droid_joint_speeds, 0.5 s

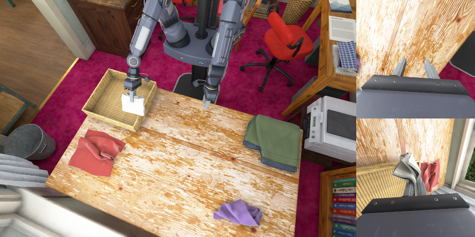R joints -35 49 -54 99 71 18 -154, 614 -225 985, 59 0 -81, 81 1 59, 10. L joints -35 39 -39 113 21 16 -86, 493 172 944, 33 -6 -94, -89 -35 -29, 49. Torso joints 566. Base. Camera 1000 220 1837, -38 -17 -91, -33 94 -4

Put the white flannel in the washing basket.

[0.16, 0.15, -0.16, -0.30, -0.19, 0.33, 0.22, 0.95, 0.01, 0.00, 0.01, 0.00, 0.00, -0.01, 0.00, 0.55, 0.002, 0.000, 0.000, 0.000]
